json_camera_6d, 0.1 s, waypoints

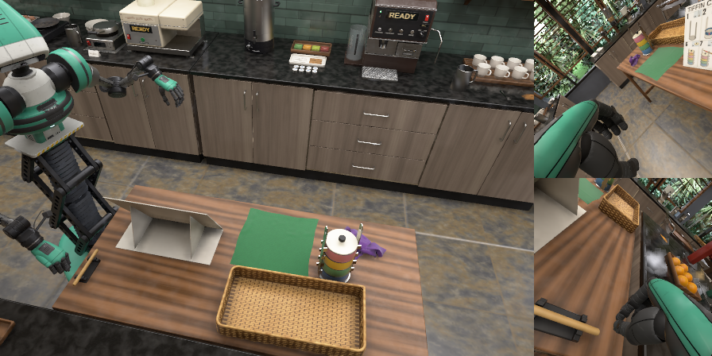R -737 330 1376, 3 76 65, 93 22 -30, 0, tips 15 41 125, 16 54 126, 6 43 74, -10 40 66, -22 39 59. L -458 -361 1824, 15 78 61, -88 -18 44, 44, tips 15 -17 124, 21 -76 125, 4 -76 125, -13 -77 122, -27 -79 109. Base. Camera 2103, 1 -74 -67
{"right": {"position": [-0.737, 0.330, 1.376], "rotation": [0.372, -0.609, 0.701, 0.928, 0.222, -0.301], "gripper": 0.000, "thumb": [0.015, 0.041, 0.125], "index": [0.016, 0.054, 0.126], "middle": [0.006, 0.043, 0.074], "ring": [-0.010, 0.040, 0.066], "little": [-0.022, 0.039, 0.059]}, "left": {"position": [-0.458, -0.361, 1.824], "rotation": [-0.453, 0.605, -0.655, -0.879, -0.177, 0.444], "gripper": 0.044, "thumb": [0.015, -0.017, 0.124], "index": [0.021, -0.076, 0.125], "middle": [0.004, -0.076, 0.125], "ring": [-0.013, -0.077, 0.122], "little": [-0.027, -0.079, 0.109]}, "base": [0.000, 0.000, 0.000]}

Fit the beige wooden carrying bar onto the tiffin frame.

{"right": {"position": [-0.736, 0.342, 1.388], "rotation": [0.365, -0.609, 0.704, 0.931, 0.220, -0.292], "gripper": 0.001, "thumb": [0.016, 0.034, 0.125], "index": [0.016, 0.059, 0.126], "middle": [0.006, 0.043, 0.074], "ring": [-0.010, 0.040, 0.066], "little": [-0.021, 0.039, 0.059]}, "left": {"position": [-0.457, -0.361, 1.824], "rotation": [-0.448, 0.608, -0.656, -0.881, -0.178, 0.438], "gripper": 0.045, "thumb": [0.014, -0.017, 0.124], "index": [0.021, -0.076, 0.125], "middle": [0.004, -0.077, 0.125], "ring": [-0.013, -0.076, 0.122], "little": [-0.027, -0.078, 0.109]}, "base": [0.000, 0.000, 0.000]}
